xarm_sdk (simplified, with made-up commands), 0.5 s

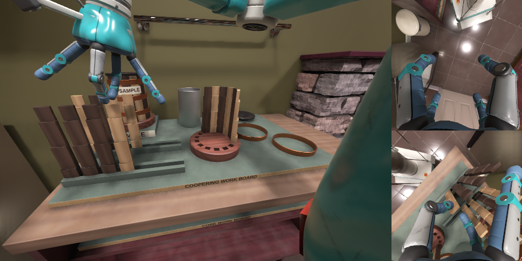R 434 -135 206, 15 21 -97, 81 -58 -1, 20, tips 0 -17 123, 96 0 108, 0 16 123, -96 0 109. L 314 359 282, 1 -1 -100, -89 -46 0, 102, tips 0 58 123, 58 0 123, 0 -58 123, -58 0 123. Base. Head -46 26. Camera 140 -66 255, 62 -65 -43, -72 -69 0
right.set_servo_cartesian([433.5, -135.3, 206.2, -179.7, -14.8, 54.3])
right.set_gripper_position(134)
right.move_thumb(0.0, -16.9, 123.0)
right.move_index(96.3, 0.0, 108.5)
right.move_middle(0.0, 16.5, 122.7)
right.move_ring(-95.9, 0.0, 108.9)
left.set_servo_cartesian([313.6, 359.4, 281.5, -179.9, -0.7, -62.6])
left.set_gripper_position(687)
left.move_thumb(0.0, 57.7, 122.9)
left.move_index(57.6, 0.0, 123.2)
left.move_middle(0.0, -57.6, 123.3)
left.move_ring(-57.6, 0.0, 123.2)
base.move(0.0, 0.0, 0.0)
head.move(-46.2, 25.7)

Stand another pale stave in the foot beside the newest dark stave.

right.set_servo_cartesian([432.3, -136.9, 183.2, -179.7, -15.2, 55.4])
right.set_gripper_position(63)
right.move_thumb(0.0, -10.0, 123.0)
right.move_index(96.3, 0.0, 108.6)
right.move_middle(0.0, 11.6, 122.7)
right.move_ring(-95.5, 0.0, 109.3)
left.set_servo_cartesian([313.6, 359.3, 281.5, -179.9, -0.7, -62.6])
left.set_gripper_position(689)
left.move_thumb(0.0, 57.8, 122.6)
left.move_index(58.0, 0.0, 123.9)
left.move_middle(0.0, -58.0, 123.9)
left.move_ring(-58.0, 0.0, 123.9)
